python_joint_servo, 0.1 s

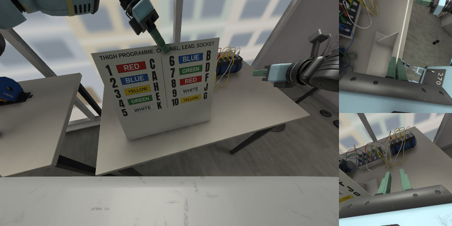R joints 140 76 -112 124 51 -52 -121, 564 -350 1043, 81 6 -58, 8 -100 0, 25. L joints 139 16 -104 61 -34 80 -28, 574 16 1125, -18 -56 -81, -89 -25 38, 3. Torso joints 408. Base. Head 0 54. Camera 186 0 1303, 59 0 -81, 0 -100 0
right.servo_j([2.449, 1.330, -1.953, 2.173, 0.888, -0.903, -2.111])
right.gripper.move(0.025)
left.servo_j([2.425, 0.287, -1.814, 1.059, -0.602, 1.388, -0.490])
left.gripper.move(0.003)
torso.move(0.408)
base.move(0.000, 0.000, 0.000)
head.move(-0.001, 0.944)

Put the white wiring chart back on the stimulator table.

right.servo_j([2.450, 1.331, -1.953, 2.173, 0.889, -0.904, -2.111])
left.servo_j([2.426, 0.289, -1.813, 1.062, -0.603, 1.387, -0.488])
left.gripper.move(0.043)
